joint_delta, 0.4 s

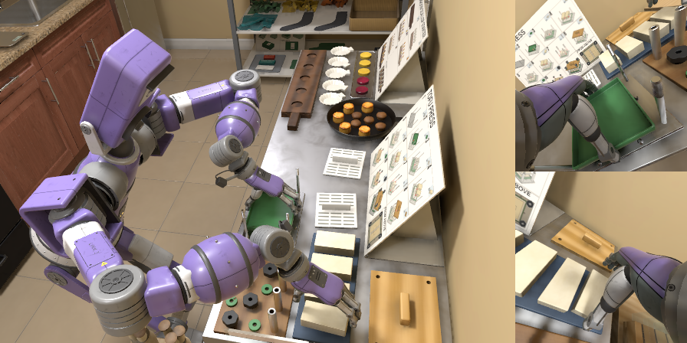R joints 136 46 -106 93 -113 63 -119, 641 -215 67, -1 0 -100, 99 -11 -1, 96, tips 15 -18 120, 21 111 121, 4 112 122, -12 112 119. L joints 124 43 -94 135 50 -90 94, 458 81 38, 3 0 -100, -100 -1 -3, 96, tips 15 22 117, 21 -115 118, 4 -118 117, -13 -114 118. Torso joints 338. Base. Camera 705 -759 936, -24 72 -65, 97 23 -10

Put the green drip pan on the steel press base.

Rt500499500i500500500m500500500r500500500 L481498488495466508505500t499492503i500507503m500499499r500506502
